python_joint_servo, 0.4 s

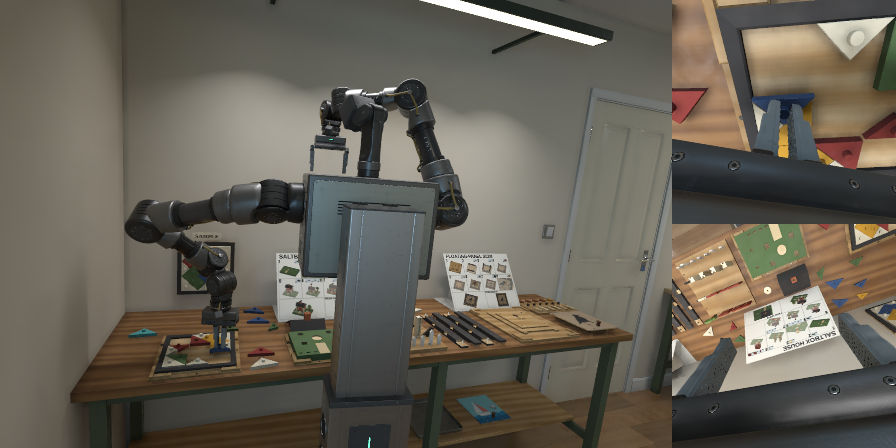R joints 162 -11 -120 82 -44 75 -163, 381 66 1452, 0 0 -100, 0 100 0, 110. L joints 53 74 -108 128 -48 -38 121, 226 412 848, 0 0 -100, 17 99 0, 10. Torso joints 862. Base. Camera -903 260 1434, 97 -18 -14, -17 -98 8
right.servo_j([2.834, -0.191, -2.089, 1.439, -0.765, 1.317, -2.836])
right.gripper.move(0.110)
left.servo_j([0.931, 1.283, -1.885, 2.226, -0.838, -0.666, 2.114])
left.gripper.move(0.010)
torso.move(0.862)
base.move(0.000, 0.000, 0.000)

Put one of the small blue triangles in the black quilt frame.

left.servo_j([0.918, 1.263, -1.883, 2.193, -0.819, -0.660, 2.108])
left.gripper.move(0.000)
